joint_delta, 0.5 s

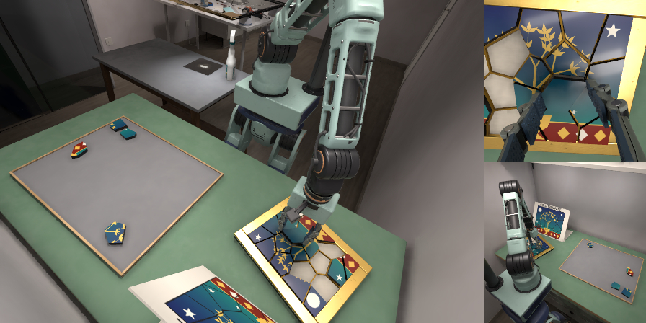R joints -45 43 -3 106 4 31 38, 382 327 56, 0 0 -100, 3 -100 0, 61. Torso joints 405. Base. Camera 754 327 628, -62 -33 -71, -56 82 11

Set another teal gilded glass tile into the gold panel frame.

R501509501500501489500494 B500500500
